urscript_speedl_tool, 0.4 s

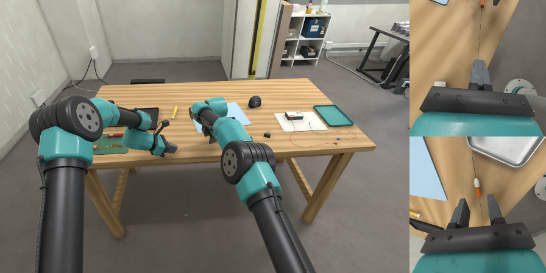R 28 668 796, -10 98 19, 45 21 -87, 37. L -141 673 721, 72 61 33, 41 0 -91, 0. Camera 711, 0 64 77, 100 0 0

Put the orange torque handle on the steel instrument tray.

speedl(in_tool([0.046, -0.004, 0.014, 0.03, 0.02, 0.08]), a=5) # right
rq_move(153) # right
speedl(in_tool([0.000, 0.000, 0.000, 0.00, 0.00, 0.00]), a=5) # left
rq_move(255) # left
